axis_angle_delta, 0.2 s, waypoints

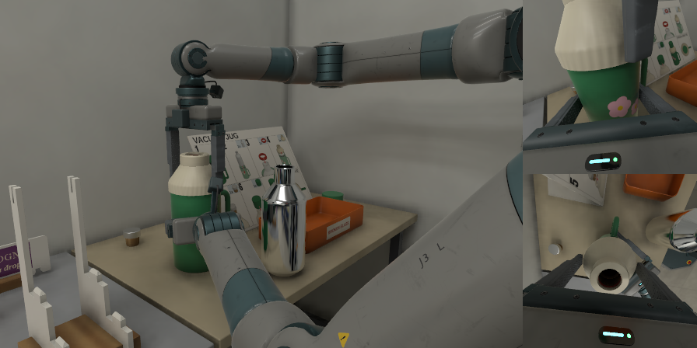R 693 -242 192, 0 0 -100, -94 35 0, 126. L 705 -258 91, 59 -77 -24, -80 -61 0, 109. Camera 295 502 387, 31 -93 -21, -95 -31 0

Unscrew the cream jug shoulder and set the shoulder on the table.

right position: 0.0 0.0 0.0; gripper: 7.6
left position: 0.0 0.0 0.0; rotation: 0.65 0.76 0.01 0.1; gripper: 9.9
